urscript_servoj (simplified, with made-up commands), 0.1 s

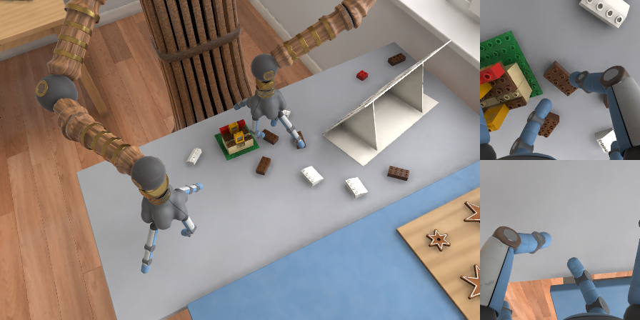R joints 57 59 -84 85 58 -92 -11, 718 -388 123, 0 0 -100, 79 61 0, 41, tips 0 -31 179, 144 0 159, 0 30 178, -146 0 158. L joints 30 76 -123 117 61 -69 31, 467 41 61, 0 0 -100, -41 91 0, 44, tips 0 32 179, 146 0 157, 0 -32 179, -146 0 158. Torso joints 424. Base. Camera 1342 -357 1197, -56 18 -81, 42 90 -9
right: servoj([0.9893, 1.0214, -1.4661, 1.4900, 1.0122, -1.6094, -0.1986])
right: rq_move(202)
right: set_thumb([0.000, -0.031, 0.179])
right: set_index([0.144, 0.000, 0.159])
right: set_middle([0.000, 0.030, 0.178])
right: set_ring([-0.146, 0.000, 0.158])
left: servoj([0.5203, 1.3248, -2.1392, 2.0378, 1.0613, -1.2015, 0.5327])
left: rq_move(197)
left: set_thumb([0.000, 0.032, 0.179])
left: set_index([0.146, 0.000, 0.157])
left: set_middle([0.000, -0.032, 0.179])
left: set_ring([-0.146, 0.000, 0.158])
set_torso([0.424])
set_base([0.000, 0.000, 0.0000])

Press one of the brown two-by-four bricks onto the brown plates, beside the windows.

right: set_index([0.147, 0.000, 0.157])
right: set_middle([0.000, 0.029, 0.178])
left: servoj([0.5237, 1.3177, -2.1461, 2.0283, 1.0519, -1.2006, 0.5392])
left: set_middle([0.000, -0.032, 0.178])
left: set_ring([-0.145, 0.000, 0.158])
set_base([0.000, 0.000, 0.0001])
